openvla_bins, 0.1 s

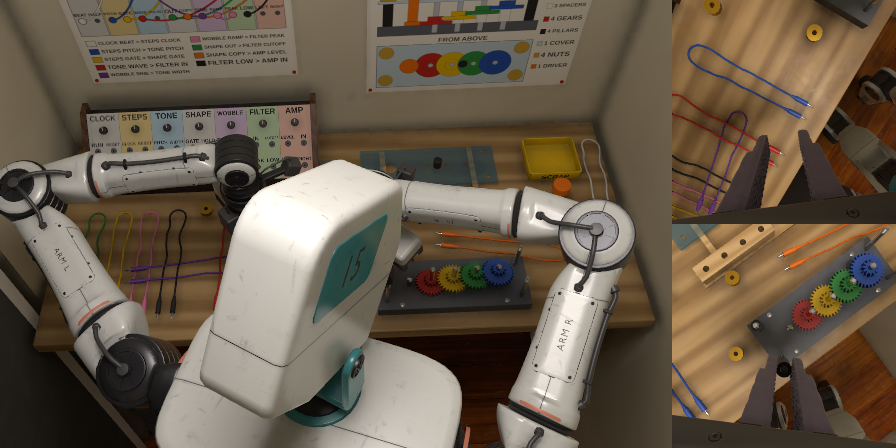R 93 73 1201, 17 43 89, 73 55 -41, 17. L -135 56 1220, 3 57 82, 61 64 -47, 36. Base. Camera 1178, -3 -57 -82

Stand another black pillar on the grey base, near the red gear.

128 130 131 128 128 128 0 128 128 128 128 128 128 71 128 128 128
